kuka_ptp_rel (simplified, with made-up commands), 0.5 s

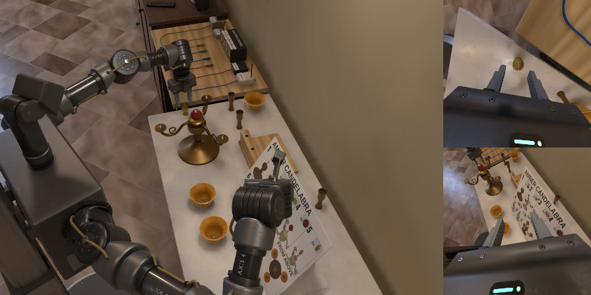R joints 120 76 -77 112 -75 30 -88, 478 -375 377, 46 59 -67, 79 -62 0, 55. L joints 97 12 -132 29 -74 39 16, 694 344 77, 0 0 -100, 100 -8 0, 47. Torso joints 647. Base. Camera -23 -842 1215, 42 55 -72, 79 -62 -1

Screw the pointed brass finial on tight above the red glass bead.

R: PTP_REL {A1 0.02, A2 0.11, A3 0.03, A4 0.08, A5 0.00, A6 0.04, A7 -0.01}
L: PTP_REL {A1 -4.97, A2 -2.28, A3 -5.01, A4 -4.17, A5 5.52, A6 3.85, A7 2.56}
L: GRIP(6.6)
